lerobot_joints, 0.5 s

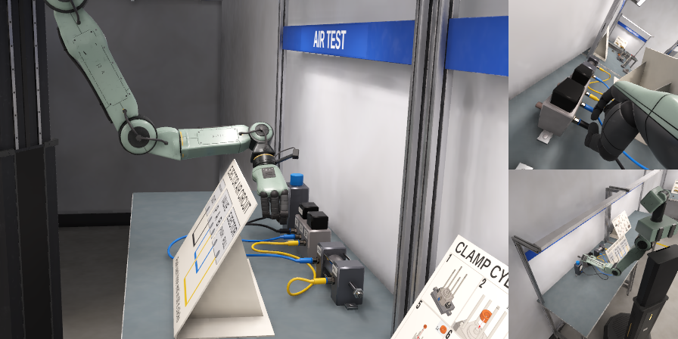R joints -36 20 75 -42 -93 97, 603 201 69, 14 -2 -99, 47 -88 9, 0, tips 22 42 128, 25 68 131, 8 54 76, -13 52 67. Torso joints 830. Base. Camera 1143 -1322 565, -37 91 -21, 92 38 3
{"j1.pos": -36.2, "j2.pos": 19.7, "j3.pos": 74.6, "j4.pos": -42.5, "j5.pos": -93.4, "j6.pos": 97.1, "grip.pos": 0, "thumb_x.pos": 21.5, "thumb_y.pos": 42.3, "thumb_z.pos": 128.2, "index_x.pos": 25.4, "index_y.pos": 68.1, "index_z.pos": 131.0, "middle_x.pos": 8.1, "middle_y.pos": 54.1, "middle_z.pos": 76.3, "ring_x.pos": -13.4, "ring_y.pos": 51.9, "ring_z.pos": 67.3, "t1.pos": 830.3, "forward.pos": 0.0, "left.pos": 0.0, "turn_left.pos": 0.0}

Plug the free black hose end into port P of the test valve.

{"j1.pos": -36.3, "j2.pos": 19.1, "j3.pos": 77.9, "j4.pos": -42.7, "j5.pos": -95.5, "j6.pos": 95.2, "grip.pos": 11, "thumb_x.pos": 22.7, "thumb_y.pos": 34.3, "thumb_z.pos": 128.9, "index_x.pos": 23.8, "index_y.pos": 78.0, "index_z.pos": 130.2, "middle_x.pos": 8.1, "middle_y.pos": 52.7, "middle_z.pos": 89.1, "ring_x.pos": -13.3, "ring_y.pos": 48.5, "ring_z.pos": 78.4, "t1.pos": 830.3, "forward.pos": 0.2, "left.pos": 0.0, "turn_left.pos": 0.0}
